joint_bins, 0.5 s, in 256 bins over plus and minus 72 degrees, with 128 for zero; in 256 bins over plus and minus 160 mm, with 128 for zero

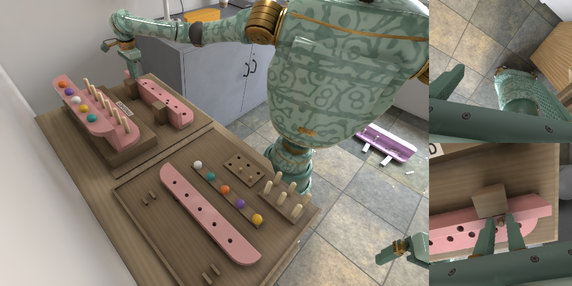R joints 145 124 -111 74 105 -128 19, 139 -747 110, 2 -1 -100, -36 -93 0, 18. L joints 76 49 -74 95 114 -112 80, 498 278 111, 0 0 -100, 0 -100 0, 110. Torso joints 368. Base. Camera 797 -84 638, -63 -25 -74, -42 91 5

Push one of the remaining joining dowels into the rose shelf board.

124 126 132 129 133 125 132 43 128 128 128 128 128 128 128 255 128 128 128 128
